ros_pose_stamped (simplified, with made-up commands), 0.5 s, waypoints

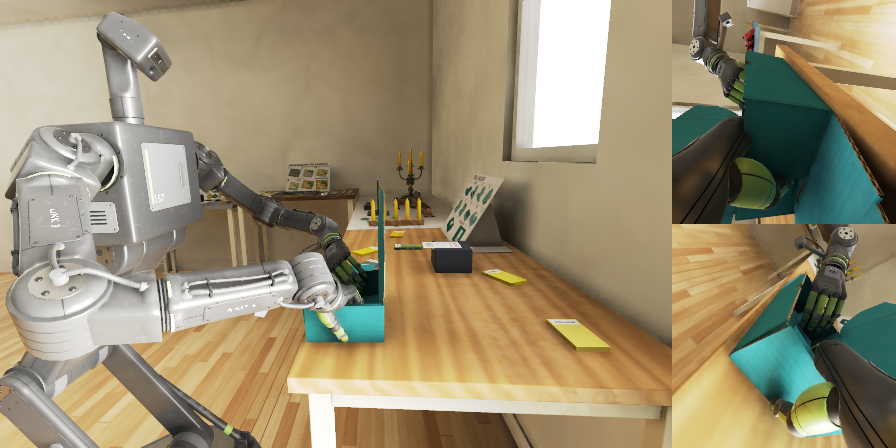R 501 -123 18, 31 21 -93, -11 98 18, 3, tips 17 43 123, 21 60 124, 5 61 125, -12 61 122, -27 62 109. L 511 104 23, 64 -21 -74, 15 98 -15, 0, tips 14 -45 122, 21 -58 126, 3 -54 125, -13 -53 122, -29 -54 110. Base. Camera 571 -756 360, -12 98 -18, 99 11 -4
right_pose: {position: {x: 0.5014, y: -0.1226, z: 0.0181}, orientation: {x: -0.042, y: 0.981, z: 0.100, w: 0.163}}
right_gripper: {position: 0.0030}
right_thumb: {thumb_x: 0.0166, thumb_y: 0.0425, thumb_z: 0.1227}
right_index: {index_x: 0.0210, index_y: 0.0604, index_z: 0.1244}
right_middle: {middle_x: 0.0047, middle_y: 0.0606, middle_z: 0.1247}
right_ring: {ring_x: -0.0123, ring_y: 0.0609, ring_z: 0.1217}
right_little: {little_x: -0.0274, little_y: 0.0624, little_z: 0.1094}
left_pose: {position: {x: 0.5110, y: 0.1043, z: 0.0233}, orientation: {x: 0.047, y: 0.931, z: -0.097, w: 0.349}}
left_gripper: {position: 0.0000}
left_thumb: {thumb_x: 0.0140, thumb_y: -0.0453, thumb_z: 0.1225}
left_index: {index_x: 0.0211, index_y: -0.0576, index_z: 0.1255}
left_middle: {middle_x: 0.0033, middle_y: -0.0543, middle_z: 0.1254}
left_ring: {ring_x: -0.0132, ring_y: -0.0528, ring_z: 0.1221}
left_little: {little_x: -0.0289, little_y: -0.0537, little_z: 0.1099}
base: {forward: 0.0000, left: 0.0000, turn_left: 0.000}

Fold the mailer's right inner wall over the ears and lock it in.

right_pose: {position: {x: 0.5079, y: -0.1211, z: 0.0208}, orientation: {x: -0.047, y: 0.943, z: 0.084, w: 0.318}}
right_gripper: {position: 0.0000}
right_thumb: {thumb_x: 0.0169, thumb_y: 0.0591, thumb_z: 0.1159}
right_index: {index_x: 0.0206, index_y: 0.0538, index_z: 0.1224}
right_middle: {middle_x: 0.0047, middle_y: 0.0570, middle_z: 0.1231}
right_ring: {ring_x: -0.0123, ring_y: 0.0569, ring_z: 0.1207}
right_little: {little_x: -0.0257, little_y: 0.0607, little_z: 0.1084}
left_pose: {position: {x: 0.5100, y: 0.1048, z: 0.0151}, orientation: {x: 0.048, y: 0.931, z: -0.097, w: 0.348}}
left_gripper: {position: 0.0002}
left_thumb: {thumb_x: 0.0167, thumb_y: -0.0782, thumb_z: 0.1026}
left_index: {index_x: 0.0190, index_y: -0.0299, index_z: 0.1106}
left_middle: {middle_x: 0.0053, middle_y: -0.0371, middle_z: 0.1147}
left_ring: {ring_x: -0.0123, ring_y: -0.0484, ring_z: 0.1199}
left_little: {little_x: -0.0277, little_y: -0.0518, little_z: 0.1092}
base: {forward: -0.0001, left: 0.0000, turn_left: 0.000}
